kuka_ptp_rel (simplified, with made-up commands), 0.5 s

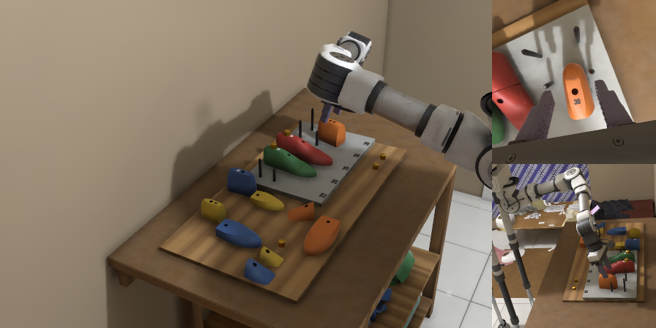R joints -2 106 104 90 91 71 -75, 726 -383 113, 29 -8 -95, -24 -97 0, 52. Torso joints 631. Base. Camera 199 1065 928, 41 -74 -54, -89 -46 -4

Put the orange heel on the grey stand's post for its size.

PTP_REL {A1 0.43, A2 -1.80, A3 1.81, A4 0.05, A5 2.14, A6 -1.67, A7 -0.86}
